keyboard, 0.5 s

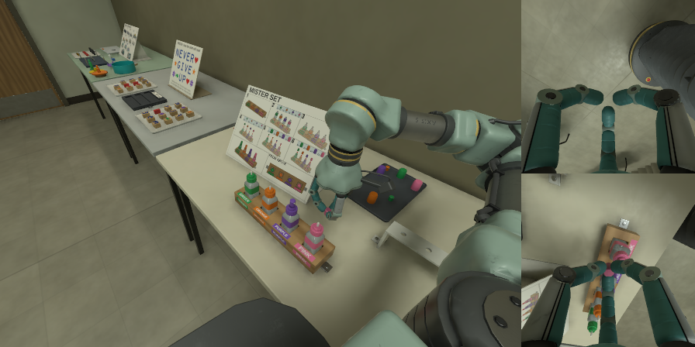R 161 405 356, 1 100 0, -89 1 -47, 9, tips 0 -11 146, 11 6 146, -12 6 146. L -439 366 85, 0 100 0, 94 1 35, 15, tips 0 16 132, 14 -8 132, -14 -8 132. Base. Camera 571, 0 64 77, 100 0 0

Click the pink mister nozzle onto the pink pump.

R> a12 f3 s8 x9
